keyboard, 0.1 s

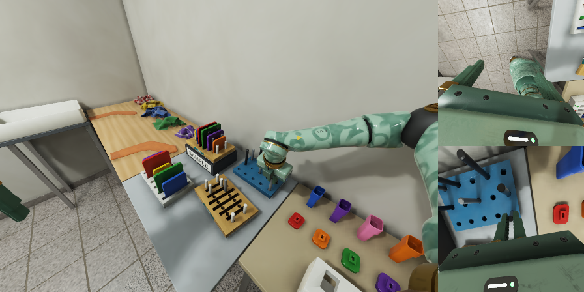R 212 443 396, 22 95 20, 68 0 -73, 11. L -410 246 120, 0 100 -1, 93 0 38, 110. Base. Head -22 35. Camera 529, 0 58 82, 100 0 0

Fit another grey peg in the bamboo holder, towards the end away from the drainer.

R> a1 r9 x11
